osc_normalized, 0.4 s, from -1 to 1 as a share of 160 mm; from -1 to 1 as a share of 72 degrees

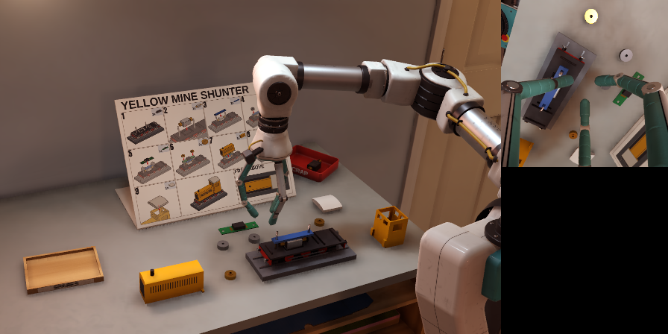R 537 58 110, -1 0 -100, 99 -14 -1, 36, tips 0 -25 200, 20 12 200, -20 12 199. Camera -419 768 878, 72 -50 -48, -54 -84 5

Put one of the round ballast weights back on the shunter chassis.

[0.289, 0.265, -0.304, -0.001, -0.005, -0.007, 0.58, 0.000, 0.000, 0.000, 0.000, 0.000, 0.000, -0.007, 0.001, 0.001]
